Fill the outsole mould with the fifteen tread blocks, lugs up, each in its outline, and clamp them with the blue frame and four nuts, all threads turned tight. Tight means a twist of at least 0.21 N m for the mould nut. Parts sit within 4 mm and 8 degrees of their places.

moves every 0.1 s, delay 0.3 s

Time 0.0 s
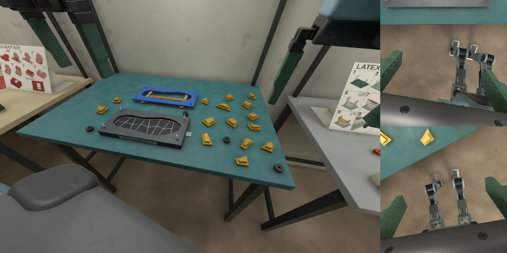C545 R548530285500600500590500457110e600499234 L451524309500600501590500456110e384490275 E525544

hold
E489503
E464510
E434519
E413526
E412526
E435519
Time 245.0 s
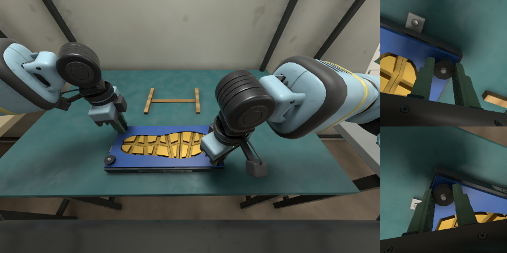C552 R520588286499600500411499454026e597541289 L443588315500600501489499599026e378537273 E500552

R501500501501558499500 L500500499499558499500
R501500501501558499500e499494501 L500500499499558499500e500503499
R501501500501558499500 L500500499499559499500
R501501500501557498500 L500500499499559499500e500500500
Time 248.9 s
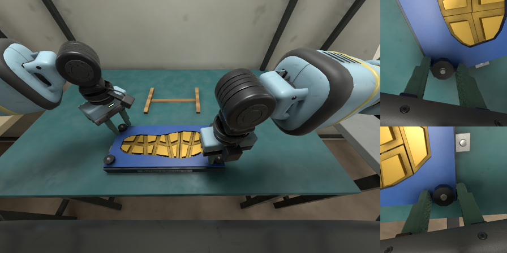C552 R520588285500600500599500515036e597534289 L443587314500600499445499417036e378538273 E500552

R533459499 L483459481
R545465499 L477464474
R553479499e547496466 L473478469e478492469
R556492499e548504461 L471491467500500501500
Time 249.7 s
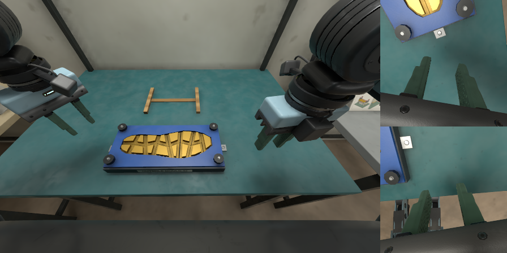C552 R548567285500600500599500514036e620526272 L428567298499600500445500416036e367531259 E500552

R550500499 L487500484
R541501499 L493500492
R527501500
R514500500
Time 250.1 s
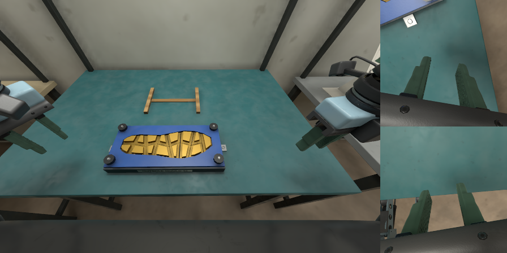C552 R572567284500600500599500514036e636532251 L418567286500600501445500416036e359534244 E500552

hold
hold
hold
hold
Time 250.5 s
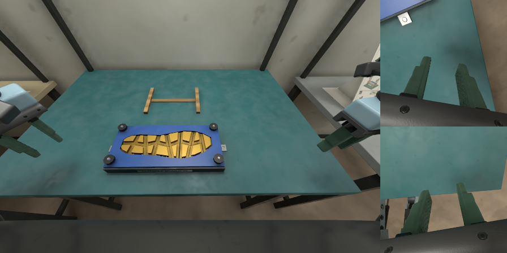C552 R582567284500600500599500514036e641535240 L417567285500600500445500416036e358535241 E500552

hold
hold
hold
hold
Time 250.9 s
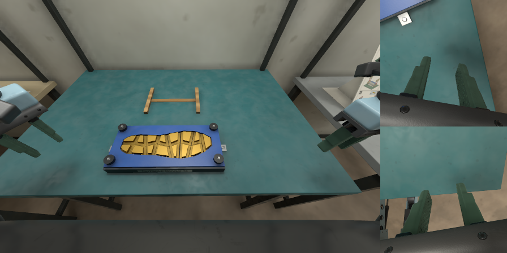C552 R582567284501600501599499514036e641535240 L417567285500600500445500416036e358535241 E500552

hold
hold
hold
hold
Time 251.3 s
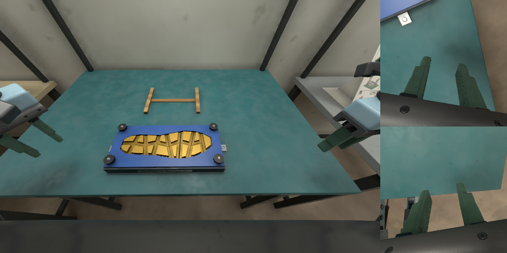C552 R582567284501600501599499514036e641535240 L417567285500600500445500416036e358535241 E500552

done
